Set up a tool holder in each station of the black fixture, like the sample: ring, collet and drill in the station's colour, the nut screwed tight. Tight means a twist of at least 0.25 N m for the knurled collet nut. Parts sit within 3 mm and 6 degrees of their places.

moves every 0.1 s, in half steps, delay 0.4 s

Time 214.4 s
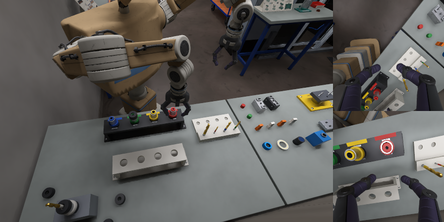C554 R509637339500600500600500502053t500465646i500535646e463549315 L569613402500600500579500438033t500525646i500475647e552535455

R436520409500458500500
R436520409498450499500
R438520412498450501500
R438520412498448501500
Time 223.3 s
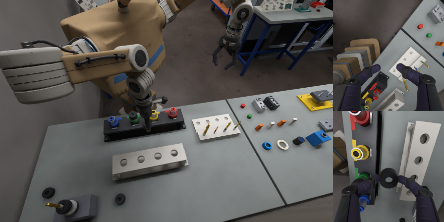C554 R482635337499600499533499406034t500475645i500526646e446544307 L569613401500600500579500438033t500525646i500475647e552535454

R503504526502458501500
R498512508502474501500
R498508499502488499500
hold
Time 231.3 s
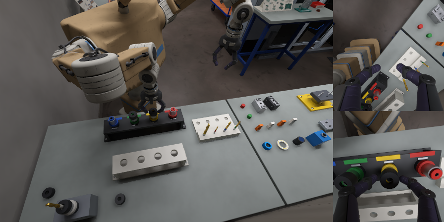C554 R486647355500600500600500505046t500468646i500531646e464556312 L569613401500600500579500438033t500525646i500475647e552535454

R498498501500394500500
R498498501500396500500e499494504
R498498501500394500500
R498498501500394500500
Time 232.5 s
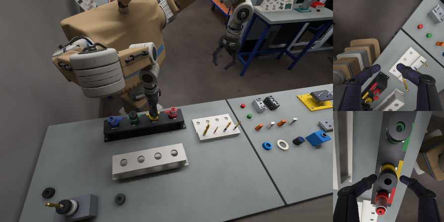C554 R486647355500600500448500585048t500468646i500532646e463553313 L569613401500600500579500438033t500525646i500475647e552535454

R498498501500394500500
R498498501502394501500e498496501
R498496501502394501500
R498496499501396498500
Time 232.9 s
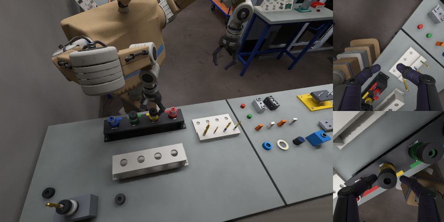C554 R486647355499600500406500533048t500468646i500532646e463552314 L569613401500600500579500438033t500525646i500475647e552535454

R499498502501394498500
R498498501500394500500
R498498501500392500500e499494502
R498498501500392500500
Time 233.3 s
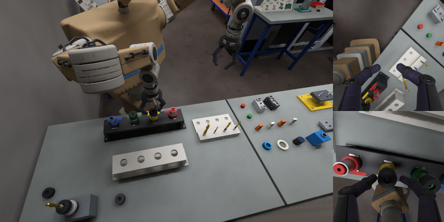C554 R485647355499600500414499448048t500468646i500532646e463551314 L569613401500600500579500438033t500525646i500475647e552535454

R498498501500396500500
R498498499502394501500
R498498499502394501500e496496499
R498498501500396500500
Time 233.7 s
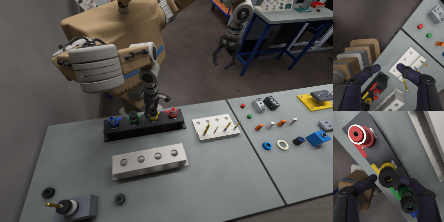C554 R486647355500600500476500403048t500468646i500532646e463550315 L569613401500600500579500438033t500525646i500475647e552535454

R498498501500394500500
R498496501500394500500
R498496501500418500500
R498498501500458500500
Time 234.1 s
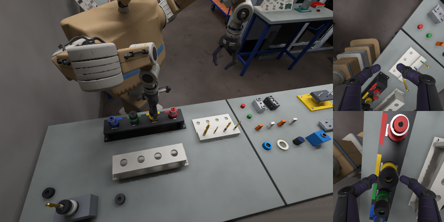C554 R486647355499600500551500414048t500468646i500532646e463550315 L569613401500600500579500438033t500525646i500475647e552535454

hold
hold
Rt500504500i500496500
hold
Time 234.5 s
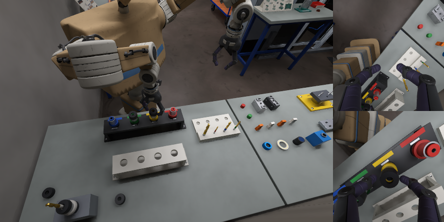C554 R486647355500600499592500460048t500468646i500532646e463549315 L569613401500600500579500438033t500525646i500475647e552535454

Rt500504500
Rt500504500i500501500
Rt500504500
Rt500504500
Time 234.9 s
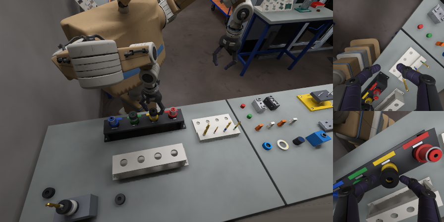C554 R486647355499600499594500465044t500470646i500530646e463550315 L569613401500600500579500438033t500525646i500475647e552535454

Rt500501500
Rt500504499i500493499
Rt500509498i500485497
Rt500513496i500479495
R498498501500524500500i500481495e498498499
R498498501500566500500t500514496i500480495
R498498501500594500500
R498498501501604498500
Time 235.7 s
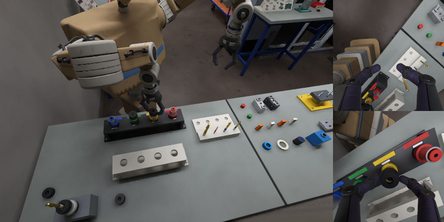C554 R486647355499600499594500465037t500475646i500529646e463550315 L569613401500600500579500438033t500525646i500475647e552535454

R498498499499606498500e499502498
R498498499500606500500
R498498499500606500500
R496498499500606500500
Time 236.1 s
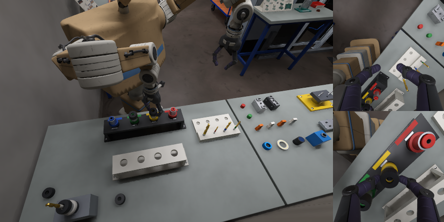C554 R486647356499600500565500424036t500475646i500528646e463550315 L569613402500600500579500438033t500525646i500475647e552535454

R496498499498606499500e502502501
R496498499498606501500
R496498499499608502500
R494498498500608500500
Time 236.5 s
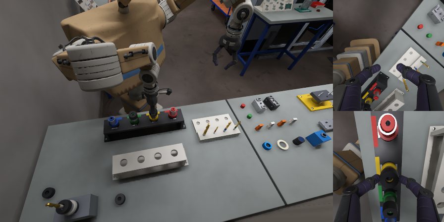C554 R486647356500600500493500400036t500475646i500528646e463551314 L569613402500600500579500438033t500525646i500475647e552535454

R494498498498606499500e501500498
R494498498498604499500
R494498498499604502500
R494500500499606502500
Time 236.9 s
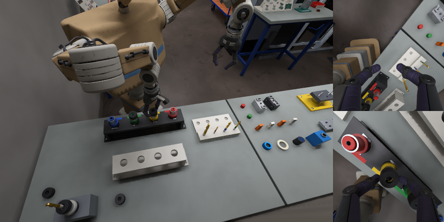C554 R486647356500600500424500435036t500475646i500527646e463552314 L569613402500600500579500438033t500525646i500475647e552535454

R494500500499606502500e502502501
R494498500500606500500
R494498500500604500500
R493500502499604502500
